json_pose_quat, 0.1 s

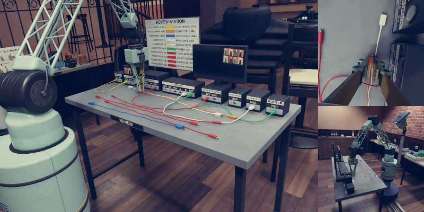R 752 237 30, 0 0 -100, 100 -9 0, 13. Base. Camera -251 -874 466, 67 65 -36, 67 -74 -8
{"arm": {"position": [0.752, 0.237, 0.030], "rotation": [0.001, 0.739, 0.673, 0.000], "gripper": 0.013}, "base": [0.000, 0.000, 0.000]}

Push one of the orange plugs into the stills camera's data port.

{"arm": {"position": [0.745, 0.248, 0.036], "rotation": [0.002, 0.739, 0.673, 0.001], "gripper": 0.000}}
